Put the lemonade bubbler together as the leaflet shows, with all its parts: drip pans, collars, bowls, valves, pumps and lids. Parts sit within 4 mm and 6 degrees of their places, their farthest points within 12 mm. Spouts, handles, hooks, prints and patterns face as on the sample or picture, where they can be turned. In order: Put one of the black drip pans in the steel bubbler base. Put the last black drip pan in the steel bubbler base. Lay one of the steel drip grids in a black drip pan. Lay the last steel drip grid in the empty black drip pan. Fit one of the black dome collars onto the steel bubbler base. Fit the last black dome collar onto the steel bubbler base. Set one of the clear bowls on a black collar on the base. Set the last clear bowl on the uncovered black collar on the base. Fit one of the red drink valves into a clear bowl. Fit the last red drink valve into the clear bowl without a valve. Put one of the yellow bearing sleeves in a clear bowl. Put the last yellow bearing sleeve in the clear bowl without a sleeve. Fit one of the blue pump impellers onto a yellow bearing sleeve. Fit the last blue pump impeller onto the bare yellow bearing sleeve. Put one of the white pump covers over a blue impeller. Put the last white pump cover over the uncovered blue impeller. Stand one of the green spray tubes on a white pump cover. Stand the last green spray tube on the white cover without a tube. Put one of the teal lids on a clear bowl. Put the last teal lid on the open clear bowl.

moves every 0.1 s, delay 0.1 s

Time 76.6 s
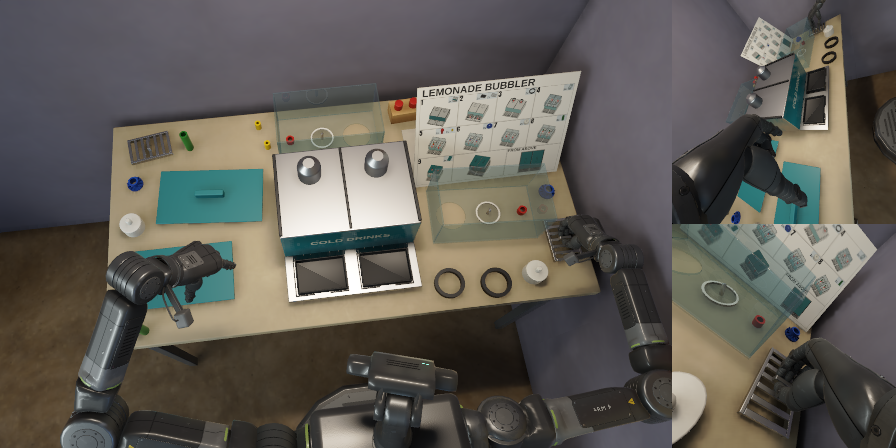C568 R650829368499600509488491599007t516538622i521560625m504560624r487560622l472561609e655774263 L431761322495600495425493434065t515508624i515399625m507457574r490460566l478461559e385753252

Ri500503501r500494500l500494500
Ri500503500m500495500r500494500l501494500
Rt500504499i500498499m500500499r500498499l501499500
Rt501510498i500493499m500499499
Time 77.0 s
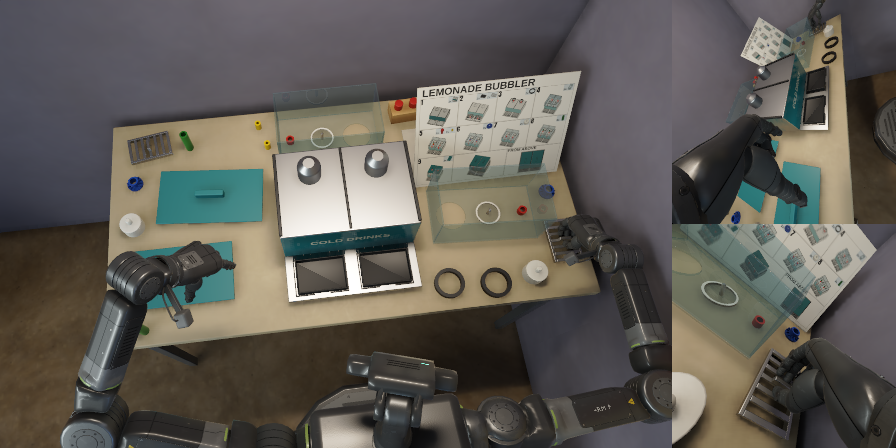C568 R650829368499600509488491599012t515533624i521562625m504557625r487553622l473556609e655774263 L431761322495600495425493434065t515508624i515399625m506457574r490460566l478461559e385753252

Rt501515496i500491498m500498499r500501500l500501500
R500497499m500498499
R499493499i500494498m500496499r500499500l500498500
R499488500i499493498m500495498
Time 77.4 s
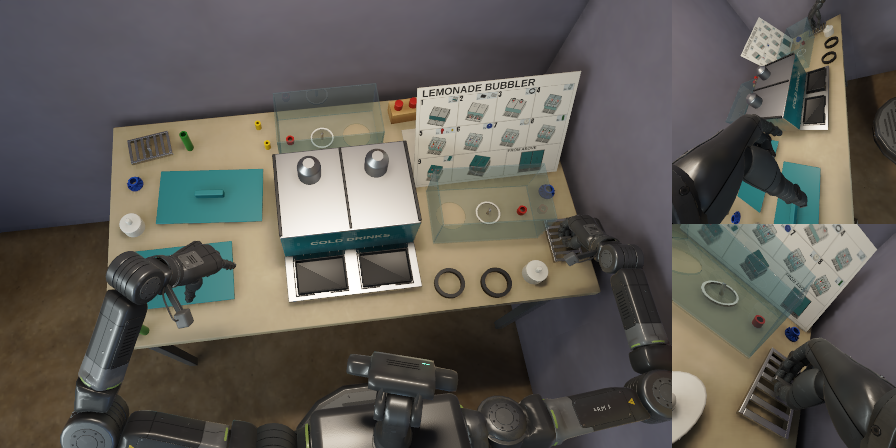C568 R650828368499600509488491599004t515539623i521558625m504558625r487554622l472556609e655774263 L431761322495600495425493434065t515508624i515399625m507457574r490460566l478461559e385753252

R500485499
R500485499t501510497r500499500
R499489499i500493498
R499493500
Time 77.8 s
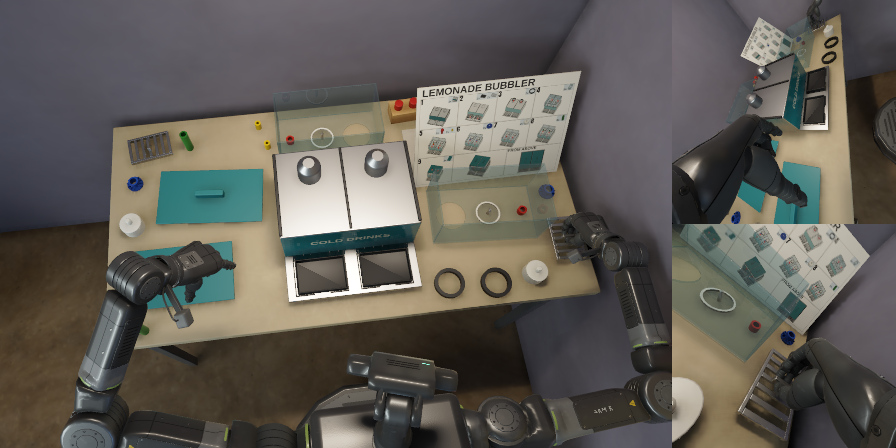C568 R650823368499600509488491599004t515538623i521557625m504557625r487553621l473555609e655774263 L431760322495600495425493434065t515508624i515399625m507457574r490460566l478461559e385753252

hold
Rt501511496m501495498r500499500l500499500
hold
hold
R499491498
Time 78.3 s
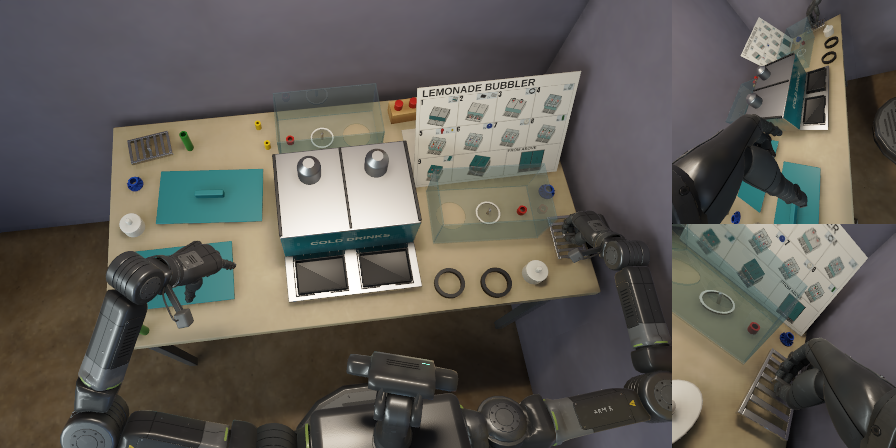C568 R650823368499600508488491599003t515538623i521557625m504557625r487552621l473554609e655774263 L431760322495600495425493434065t515508624i515399625m507457574r490460566l478461559e385753252

R499480498
R498464498500499500500
R496453498
R496445498500499499500
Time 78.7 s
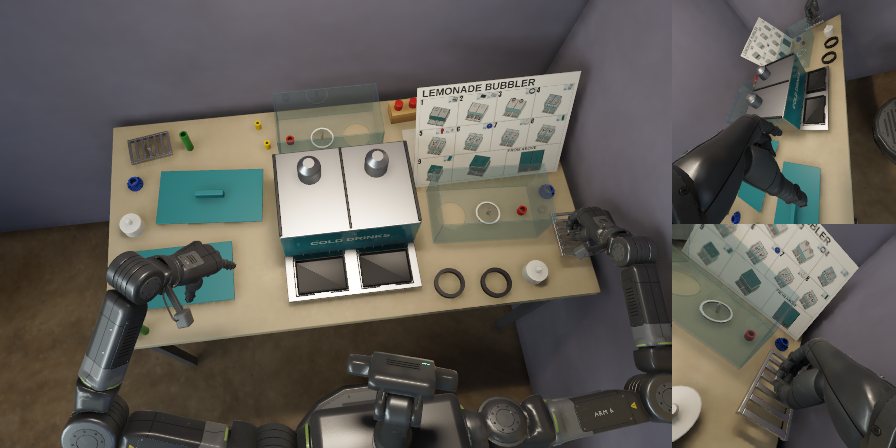C568 R649808368499600508487491599003t515538623i521557625m504557625r487552621l473554609e655773263 L431760322495600495425493434065t515508624i515399625m507457574r490460566l478461559e385753252

R494444497500498499500
R485451492500494500500
R474461488500490500500
R462478484500485499500
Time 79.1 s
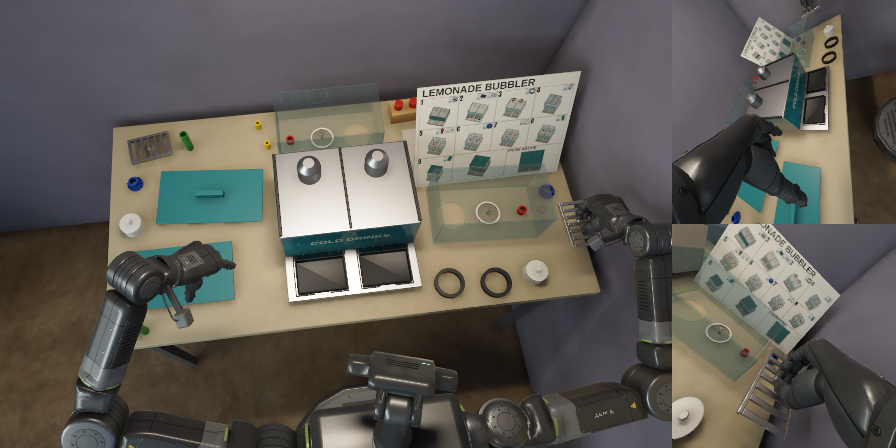C568 R643791365498600508479491597003t515538623i521557625m504557625r487552621l473554609e654773266 L431761322495600495425493434065t515508624i515399625m506457574r490460566l478461559e385753252

R454491482500482498500
R452498481499482498500
R450499481499481499500
R450500481499481499500
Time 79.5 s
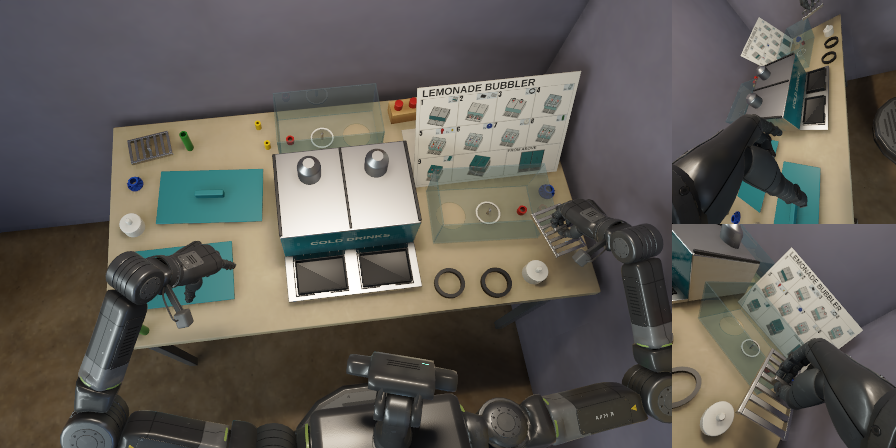C568 R623789358499600507454493589003t515538623i521557625m504557625r487552621l473554609e655772265 L431761322495600495425493434065t515508624i515399625m507457574r490460566l478461559e385753252

R450500481500481499500
R450500483500481499500
R451500485500481499500e497499516
R450501487500481499500e495499519
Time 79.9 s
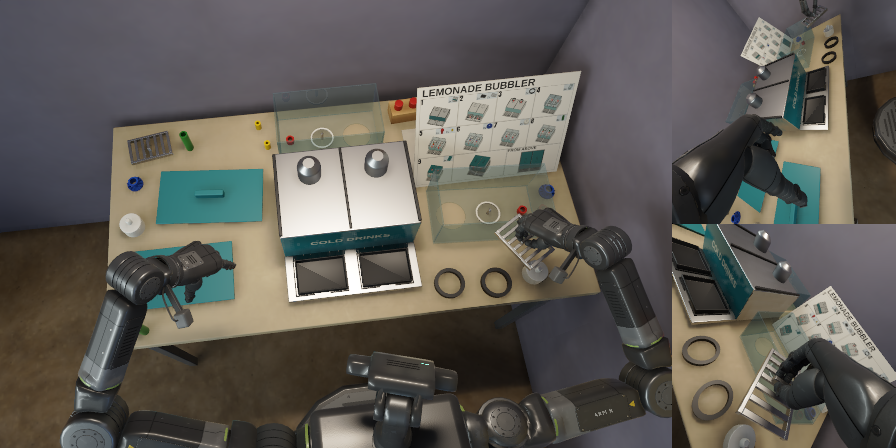C568 R602790352500600507431495572003t515538623i521557625m504557625r487552621l473554609e654773270 L430760322495600495425493434065t515508624i515399625m507457574r490460566l478461559e385753252

R450501488500481499500e493500523
R449504488500481499500
R450505490500481499500
R451508491500481499500
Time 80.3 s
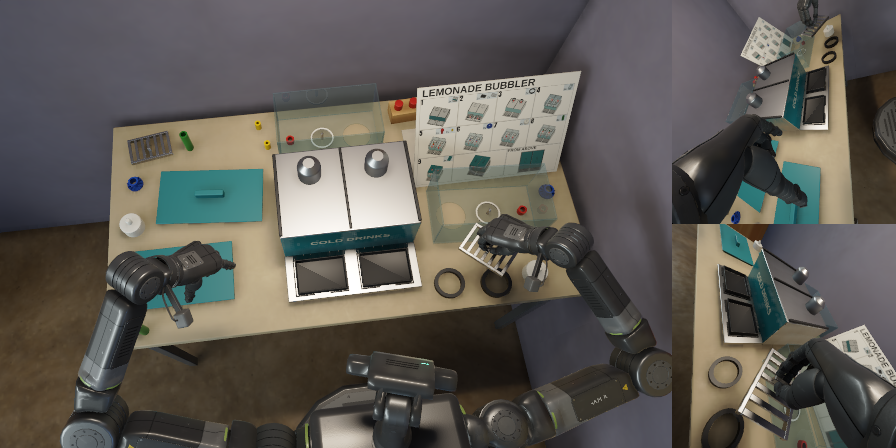C568 R581791348500600507414496551003t515538623i521557625m504557625r487552621l473554609e650773280 L430761322495600495425493434065t515508624i515399625m507457574r490460566l478461559e385753252

R450511493501481499500
R450516495501481499500
R449519496501481500500e477507535
R450520497501482500500e474507535
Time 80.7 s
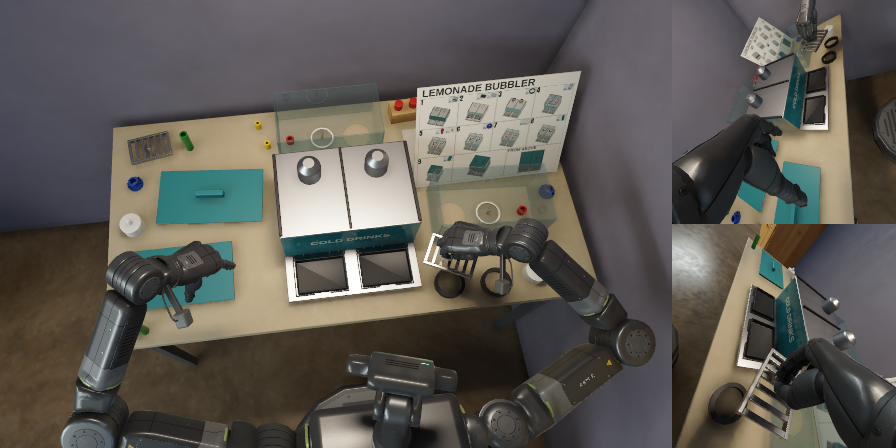C568 R557799346499600508402498521003t515538623i521557625m504557625r487552621l473554609e642776295 L430760322495600495425493434065t515508624i515399625m507457574r490460566l478461559e385753252

R450520498501482499500e470509536
R450520500501481499500e465511537
R450519500501481500500
R456518500501484500500
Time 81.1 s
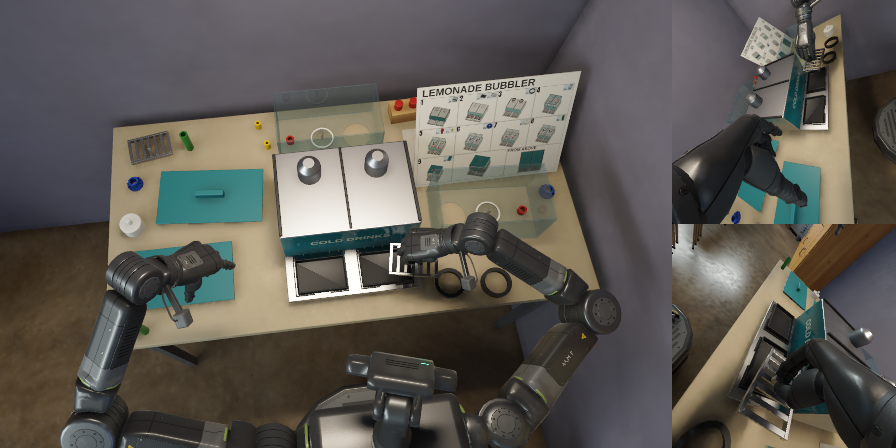C568 R538807347499600508400499497003t515538623i521557625m504557625r487552621l473554609e628781311 L430761322495600495425493434065t515508624i515399625m507457574r490460566l478461559e385753252

R464516499502487500500
R479512499501492500500
R492508499
R499504499
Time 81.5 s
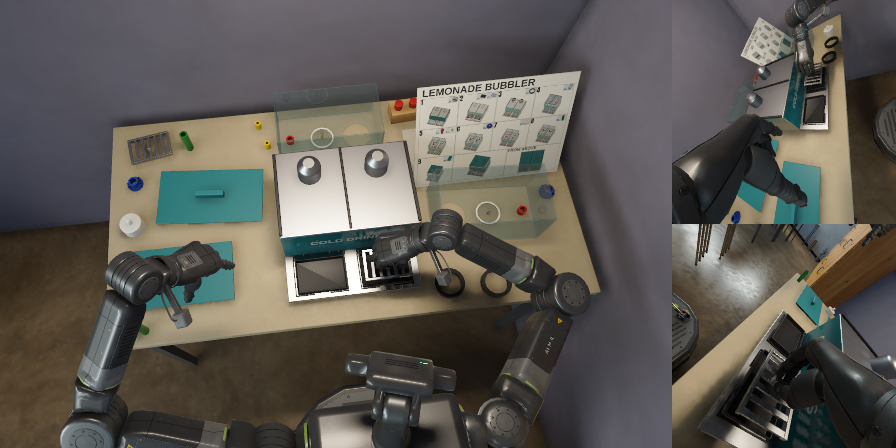C568 R527813347498600509401499484003t515538623i521557625m504557625r487552621l473554609e619784317 L430761322495600495425493434065t515508624i515399625m507457574r490460566l478461559e385753252

R501501499
hold
hold
Ri500492497
hold
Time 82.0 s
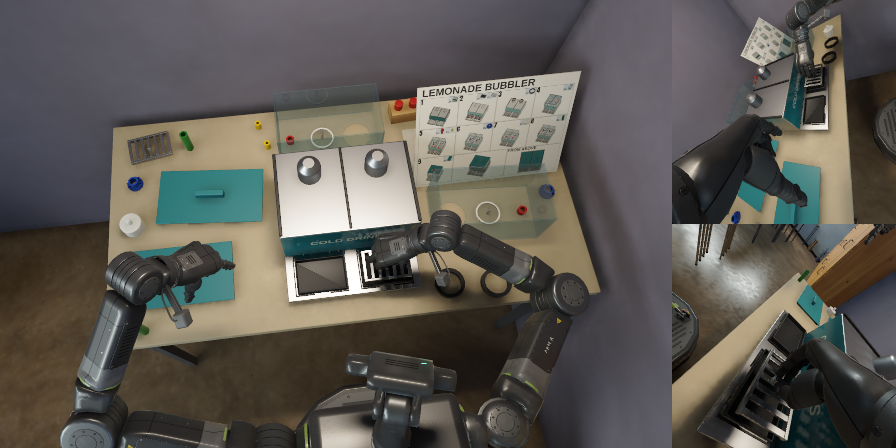C568 R527814347498600509401499485003t515538623i521557625m504557625r487552621l473554609e619784317 L430761322495600495425493434065t515508624i515399625m507457574r490460566l478461559e385753252

hold
hold
hold
R503499500
hold
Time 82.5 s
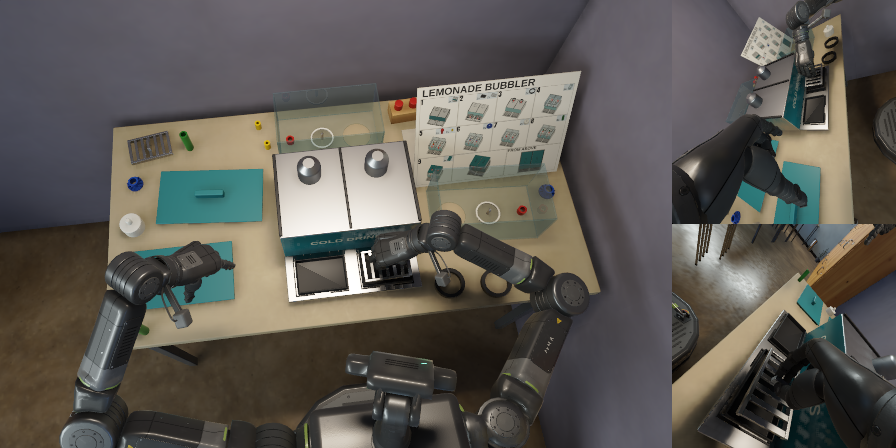C568 R528814347498600509401499485003t515538623i522557625m504557625r487552621l473554609e620784317 L430761322495600495425493434065t515508624i515399625m507457574r490460566l478461559e385753252

hold
hold
R501499499501500501500
R501500499502500502500
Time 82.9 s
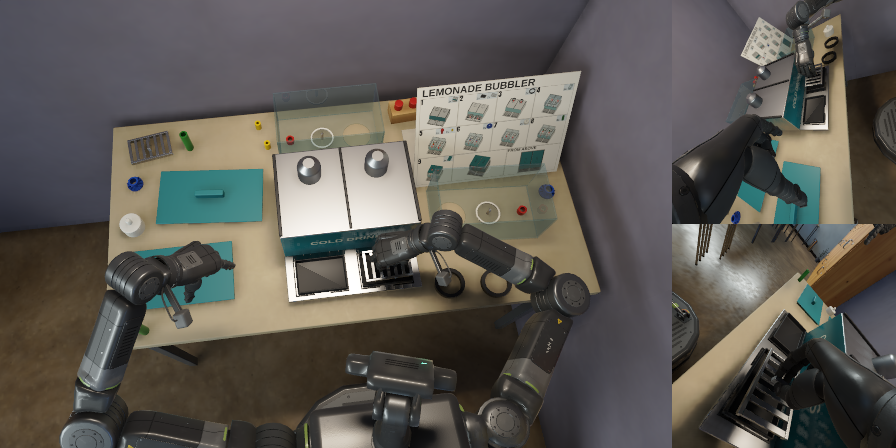C568 R528814347497600509401499485003t515538623i522557625m504557625r487552621l473554609e620785316 L430761322495600495425493434065t515508624i515399625m507457574r490460566l478461559e385753252

R501500499502500503500
R501501499502500503500
R501503499
R501504499
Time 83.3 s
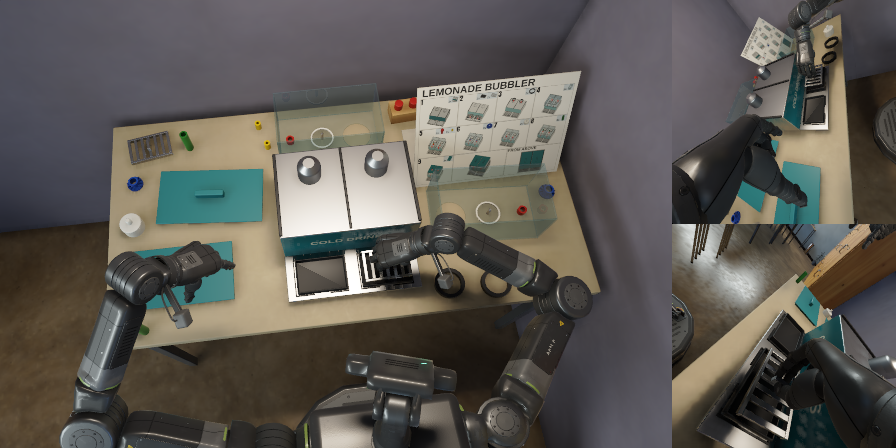C568 R528815347494599512401496485003t515538623i522557625m504557625r487552621l473554609e622786315 L430761322495600495425493434065t515508624i515399625m506457574r490460566l478461559e385753252

R501505499
R501505499
R499504497
R498502496
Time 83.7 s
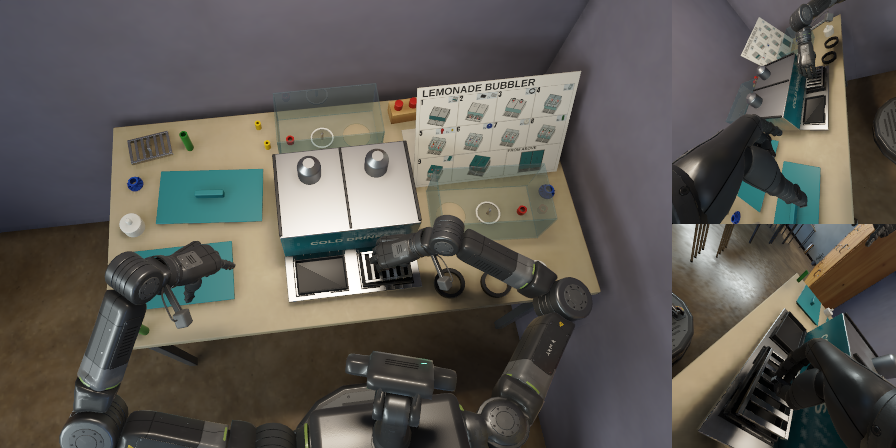C568 R528817347494599512401496485003t515538623i522557625m504557625r487552621l473554609e622787314 L430761322495600495425493434065t515508624i515399625m506457574r490460566l478461559e385753252

R500503499496500502500
R502505502492500504500
R503507503492500505500
R502507503494500504500
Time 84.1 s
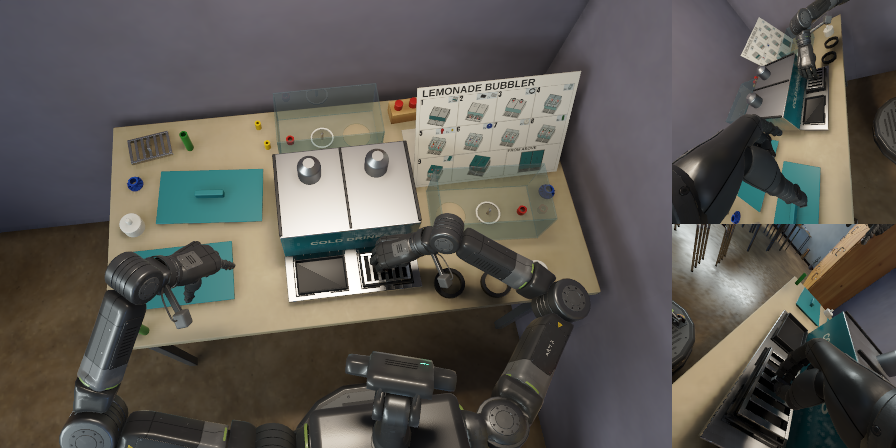C568 R528820347489599504402490485003t515538623i522557625m504557625r487552621l473554609e622790314 L430761322495600495425493434065t515508624i515399625m507457574r490460566l478461559e385753252

R502506502496500502500e500502499
R501504500
R501502499
hold
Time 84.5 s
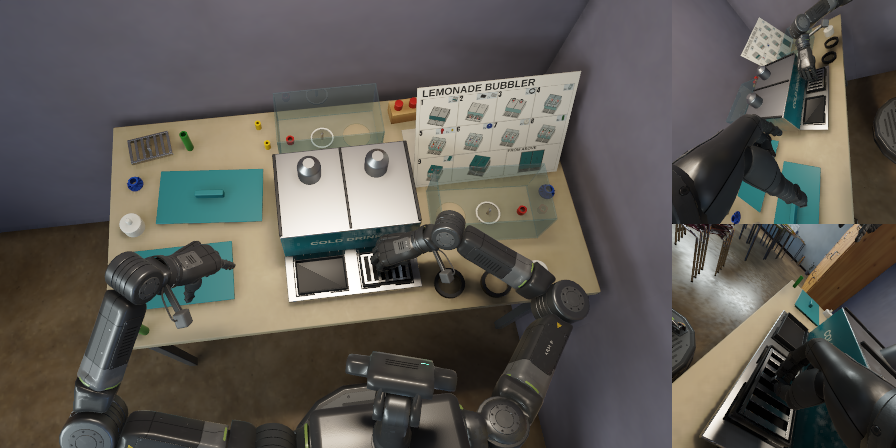C568 R528822347488599500402488485003t515538623i522557625m504557625r487552621l473554609e622791314 L430761321495600495425493434065t515508624i515399625m507457574r490460566l478461559e385753252

hold
R501498499t501508498i499494498m500496499
R501497499t500503499i500498499m500499499
Rt500499500i500501500m500501500r500501500l500501500
Rt500499500i500501500r500502500l500502500
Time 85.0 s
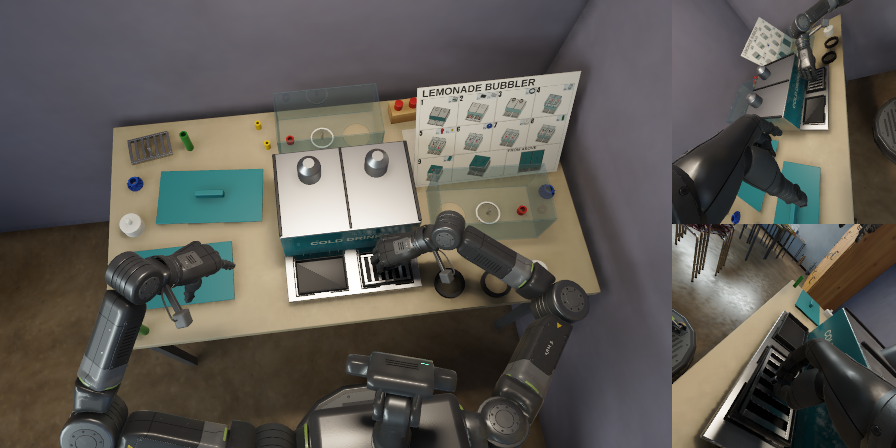C568 R528822347488599500402488485006t515537624i522558625m504558625r487552621l473554609e622790314 L430761322495600495425493434065t515508624i515399625m507457574r490460566l478461559e385753252

Rt500498500i500502500m500502500r500503500l500503500
Rt500498500i500502500m500503500r500503500l500503500
Rt500497500i500503500m500503500r500503500l500503500
Ri500503500m500503500r500506500l500506500
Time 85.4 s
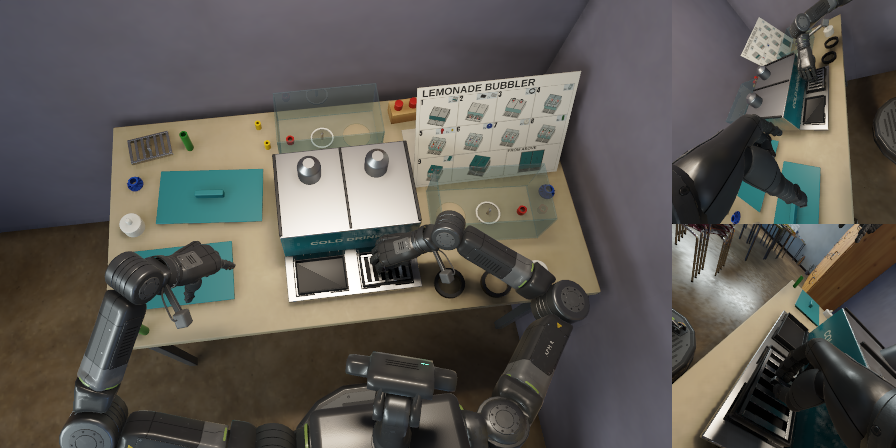C568 R528822347488599500402488485012t515534624i522561625m504561625r487556621l472558609e622790314 L430761322495600495425493434065t515508624i515399625m507457574r490460566l478461559e385753252

Rt500497500r500508500l500507500
Rl500506500 Lm500500501
Lt500501500i502498500m499499512r500501505l501501501
Lt500502499i504496499m498488533r499498525l502503513
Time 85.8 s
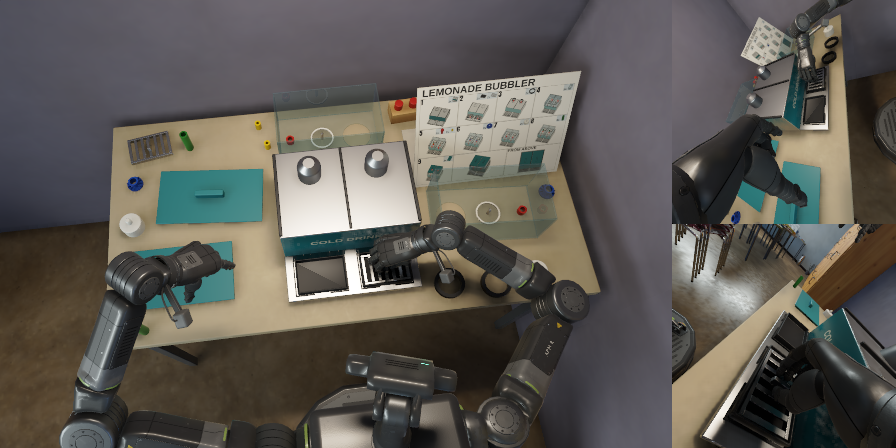C568 R528822347488599500402488485015t515532624i522562625m504562625r487563621l472565609e622790314 L430761322495600495425493434066t515509624i515399625m506457577r490460568l479461560e385753252

Ri499501500 Lt500503499i505496499m498458546r497473549l499491538
Li504497499m499446537r496445548l493459546
Lm500456516r498438526l492436527
Lm500474502r500464505l492448504
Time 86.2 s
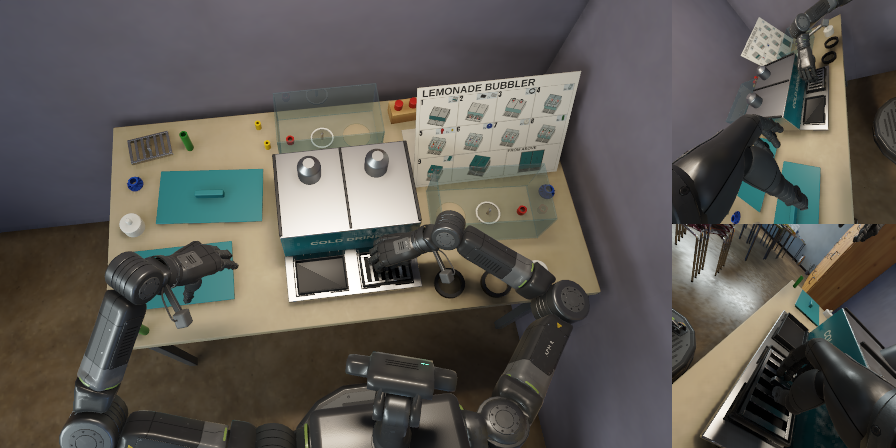C568 R528822347488599500402488485016t515532624i521563625m504562625r487563621l472565609e622790314 L430761322495600495425493434096t515511623i521395624m504402626r487403623l472411609e385753252

Lt500501500m500488499r501484498l500477495
Lr501493499l501491495
Rm500499500r500499500l500499500 Lt500496501i500503501m500501500r500500499l501500500
R501493499t500501500i500499500 L502496503500501500500t500489501i500511501m500508500r500508500l500507503
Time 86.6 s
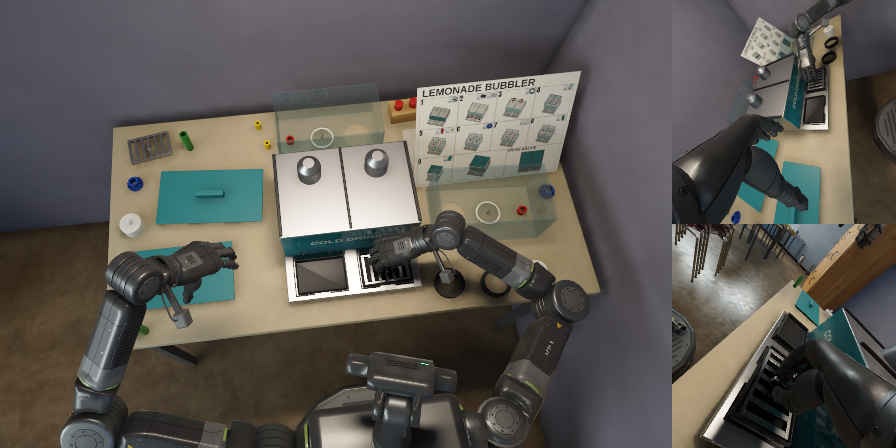C568 R528822347488599500402488485016t515532624i521563625m504562625r487563621l472565609e622790314 L430761322495600495425493434096t515511623i521395624m504394625r488395622l472398603e385753252

R501486499t500499500i501500500 L502492508501502500500t500484501i500516501m500512500r500512500l500507503
R507473499500502499500t500502500i500499500 L504497522502504499500t500487500i500513500m500512500r500512500l500507503
R514462497500506498500t501507498i500497499m500498499 L507507538503507499500t500488500i500512500m500512500r500512500l500508503
R522456495499509498500t501512496i500494498m500497498 L509515549503510499500t500487500i500513500m500512500r500512500l500512502
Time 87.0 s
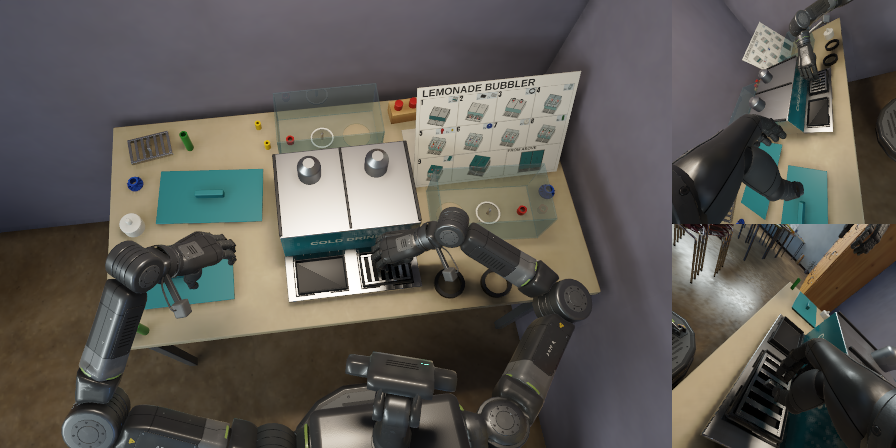C568 R531812347489599501401489489012t515534624i521562625m504561625r487562621l472564609e623786313 L432761331496600498421496439067t515494624i521413625m504410625r488411622l472408608e388750259

R528455494499511497500t500498501i500500501m500501500 L510516552504511498500t500486500i500513500m500512500r500512500l501515501e514495537
R531455494499511497500t499494502i500502501 L509516552505510498500t500489500i500512500m500512500r500512500l500512500e516497538
R531455493499511497500 L509516552505510498500t500491500i500512500m500512500r500512500l500511500e519500540
R530456493499512497500e515475487 L509517552505510498500t500491500i500505500m500512500r500512500l500506500e523502543
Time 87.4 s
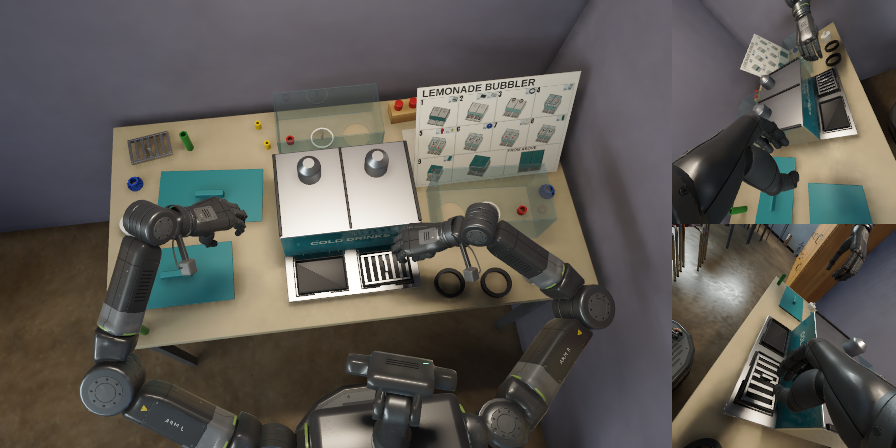C568 R543793344493600501400493505013t515533624i521561625m504562625r487562621l472564609e631777308 L436768354499600503412501452036t515479624i521430625m504425625r488426622l472426609e395749275

R530456494499512496500 L508517553505510498500t500496500i500505500m500505500r500505500l500505500e528502546
R531454493499512496500 L508516553505511498500t500497500m500505500r500504500l500504500
R530456493498511496500 L508516552504511499500i500501500m500501500
R528459494499511497500 L507515545504509499500t500494498i500503499m500503499
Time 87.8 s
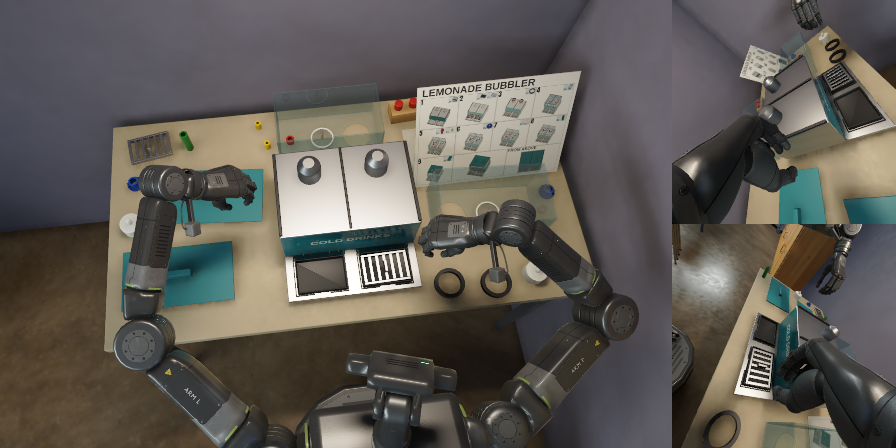C568 R557772341499600499403499524014t515532624i521561625m504562625r487562621l472564609e636767303 L440776379504600509405506468025t515473624i521434625m504433625r488434622l472432609e409751294

R524463495499510497500 L506512535504506499500t500498500i500501500m500502500
R523465494499509497500 L504509526503505499500t500496499i500502499
R524461493499509497500 L502508515t501492498i500504499m500502499
R527459494499511496500 L502509505501501500500t500501501i500499501m499500500
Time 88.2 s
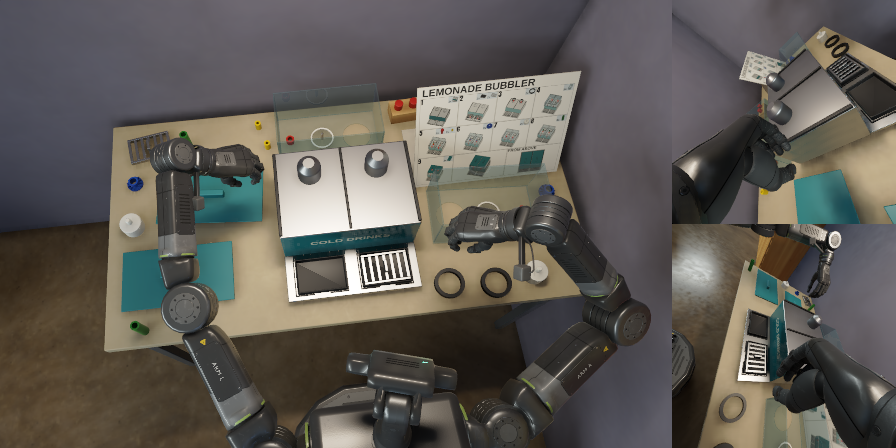C568 R568757339503600498408503538014t515532624i521561625m504562625r487562621l472564609e637760300 L442781390506599512404509474015t516466623i521438624m504435625r488434622l472432609e426754307

R525461494499510496500e499479497
R520469495500508497500 L499501498m500499501
R513484496500505498500 Lt500502500
R506499498500503499500
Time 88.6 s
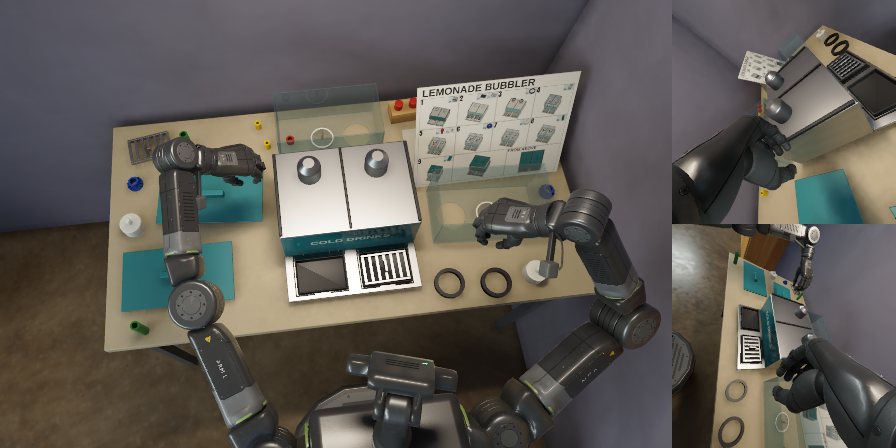C568 R576747337506600497412507547014t515532624i521561625m504562625r487562621l472564609e636754299 L442782390506599512404509474022t515471625i521435626m504434626r488434622l472432609e426754307

hold
hold
hold
hold
